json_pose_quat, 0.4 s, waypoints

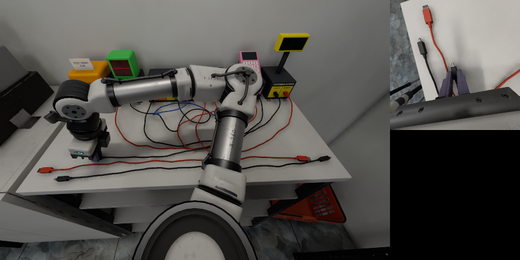R 497 311 24, -1 29 -96, 100 4 0, 11. Base. Head 0 49. Camera 249 0 428, 66 0 -75, 0 -100 0
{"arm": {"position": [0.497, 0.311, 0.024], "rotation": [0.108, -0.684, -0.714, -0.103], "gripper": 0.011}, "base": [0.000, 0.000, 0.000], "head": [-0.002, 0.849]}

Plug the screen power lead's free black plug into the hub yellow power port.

{"arm": {"position": [0.514, 0.286, 0.080], "rotation": [0.097, -0.749, -0.645, -0.114], "gripper": 0.000}, "head": [-0.002, 0.846]}
